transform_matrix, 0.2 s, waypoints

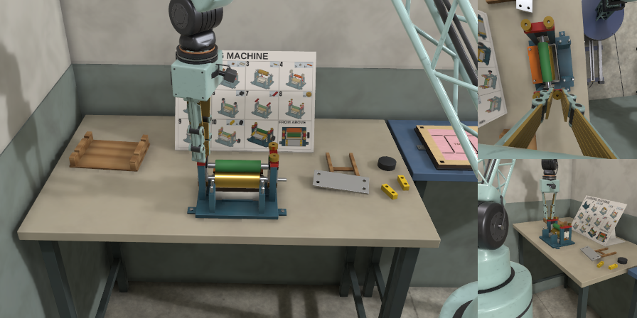R 577 -520 980, 0 0 -100, 25 97 0, 22. Base. Camera 468 509 1627, 1 -84 -55, -100 -2 1
matrix: -0.968 0.250 0.002 0.577 0.250 0.968 0.000 -0.520 -0.002 0.000 -1.000 0.980; gripper: 0.022
base: 0.000 0.000 0.000

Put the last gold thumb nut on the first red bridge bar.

matrix: -0.871 0.492 0.002 0.577 0.492 0.871 -0.001 -0.520 -0.002 0.000 -1.000 0.980; gripper: 0.032
